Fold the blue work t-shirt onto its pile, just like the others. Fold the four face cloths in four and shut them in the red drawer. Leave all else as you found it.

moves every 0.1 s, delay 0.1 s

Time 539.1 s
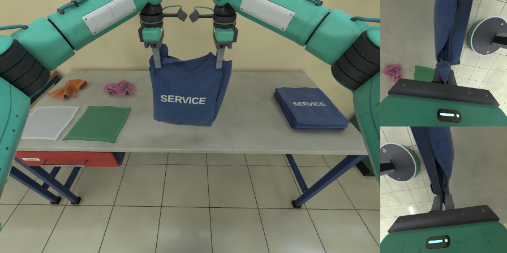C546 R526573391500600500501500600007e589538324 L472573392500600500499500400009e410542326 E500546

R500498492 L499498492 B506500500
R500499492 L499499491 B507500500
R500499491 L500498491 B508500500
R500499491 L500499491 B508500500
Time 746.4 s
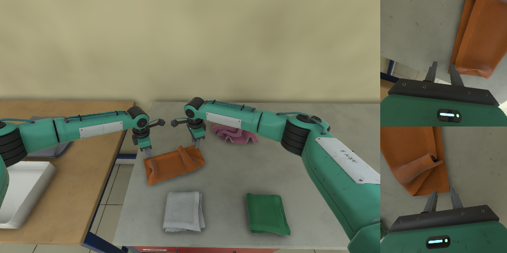C546 R507665375502600495468506595033e580591323 L450669365502600495532495406033e382584311 E500546

R501503498 L500504497
R501503498 L501502495
R500502499 L503500494
R500502499 L503499492
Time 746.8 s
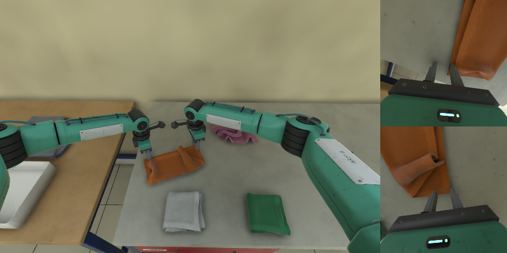C546 R507666375502600495468505595033e580592323 L451670363502600495532495406032e382585311 E500546

R501502499 L504499490
R501502499 L504500488
R501502499 L504499488
R500502498 L504499488
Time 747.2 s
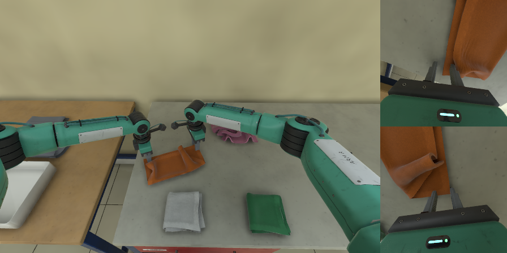C546 R507667375502600495468505595033e580592323 L452670360502600495532495406032e381585310 E500546

R500502498 L505499489
R501502499 L505499488
R501502499 L504499489
R501501499 L504499490
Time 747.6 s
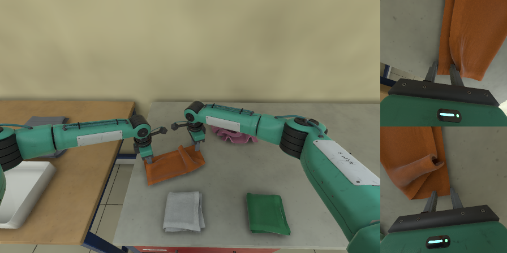C546 R507669375502600495468505595033e579593323 L454670355502600495532495406032e379586309 E500546

R501501499 L503499493
L501499497
R500500499 L499498500
R500500499 L497498502
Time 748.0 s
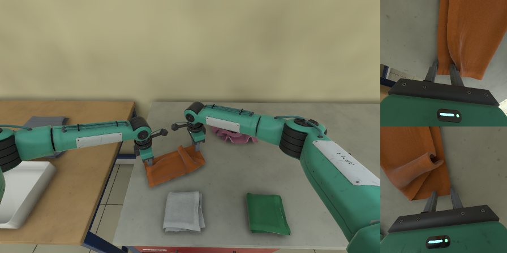C546 R507669375502600495468505595033e579593323 L454671353502600495532495406033e379586309 E500546

L495498503e501497502
R501500499 L493498506e501497502
L493497507e500497501
L495498504
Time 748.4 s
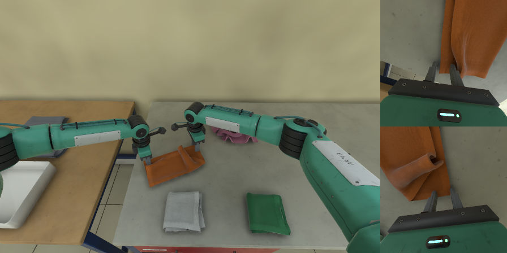C546 R507669375502600495468505595033e579594323 L452670356502600495532495406033e378585309 E500546

L498499501
hold
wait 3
L502499496
R501500499 L503500494
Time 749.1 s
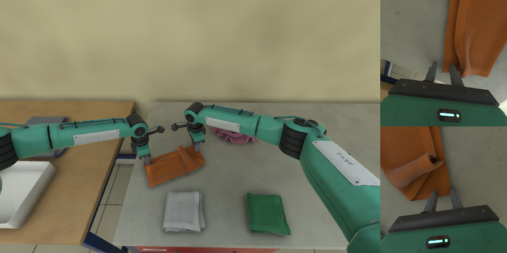C546 R507670375502600495468505595033e579594323 L450670356502600495532495406033e378584308 E500546

R501500499500500501500 L503500492
R501500499 L503500493
L502499495500501500500
hold
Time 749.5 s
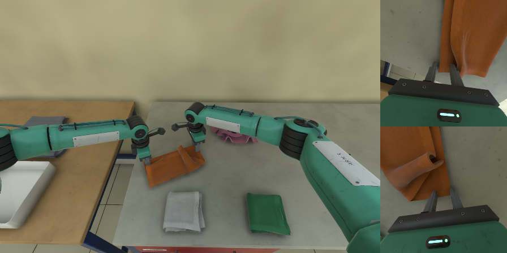C546 R507670375501600495468505595033e579594322 L452670354502600495532495406033e378585308 E500546

hold
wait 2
R500501499 L501500499
R500503499 L501503499
L501504499
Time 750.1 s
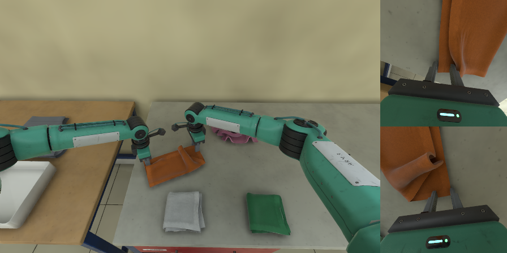C546 R507670375501600495468505595033e579594322 L452670354502600495532495405033e378585308 E500546

L500504499
L500503499
hold
hold
hold
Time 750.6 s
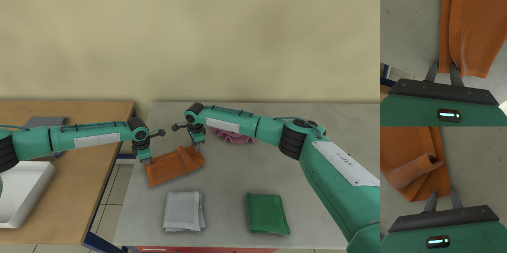C546 R507670375501600495468505595033e579594323 L452672354502600495532494405032e378586308 E500546

hold
R501502499 L500501499
hold
R501501498
R501501498500500500495 L500502499501500501496
hold
R501501497500500500494 L500501498500500501494
R502501496 L501501497
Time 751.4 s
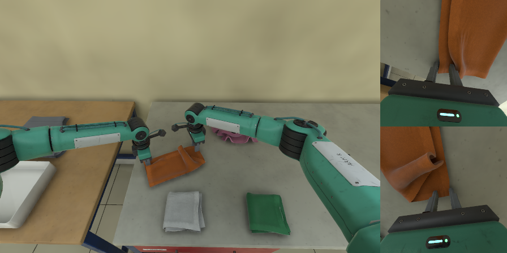C546 R507670375501600495468505595023e579594323 L452671354501600495532495405023e378586308 E500546

R502502496500500500494 L501502496500500500495
R503502495 L502501494
R503501495500500499494 L502501494501500500494
R503501494 L502502494
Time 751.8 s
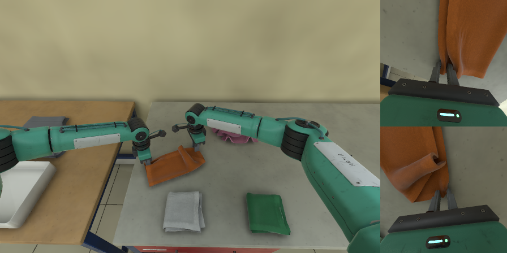C546 R508670373501600496468505595011e581594322 L452671352502600495531495405011e378586308 E500546

R502501495500500500497 L501502495500499500497
R503502495 L501501495
R503502496499500500495 L501501496
L501501496
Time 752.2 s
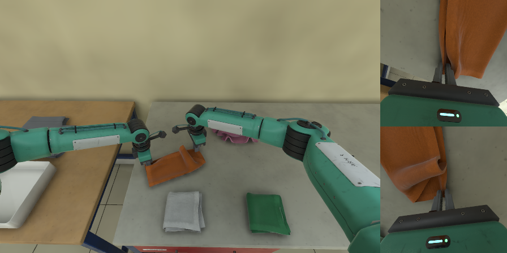C546 R508670372501600495468505595004e582595322 L453671351502600496532495405008e377586308 E500546

R501502498
hold
R501501498 L500502498
hold
hold
R501502498
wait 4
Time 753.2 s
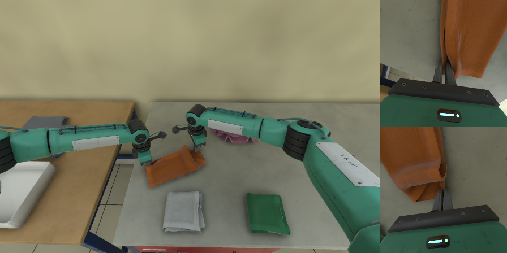C546 R508670372501600495468505595004e582595322 L453671351502600496532495405008e377586307 E500546

hold
L500501498
R502498497501500500500 L500497498500501501500
R502492495 L501491498
R503485493 L501482497
R502477492501501501500 L501475497501501500495
R503473492 L501471497
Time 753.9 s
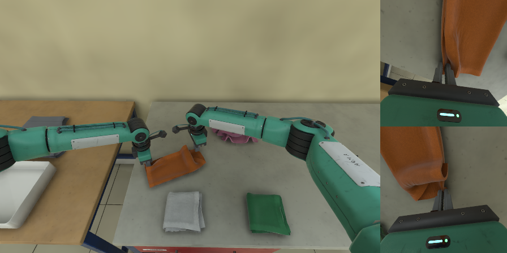C546 R509666369501600496468504595003e586592321 L453667350501600496531495405008e376583307 E500546

R503472492501501500500 L501469498501501500500
R504472493500502500500 L501469499501502501500
R504471494501504500500 L501470500501504501500
R504469494501504500500e508485502 L502469502501504501500e500483504
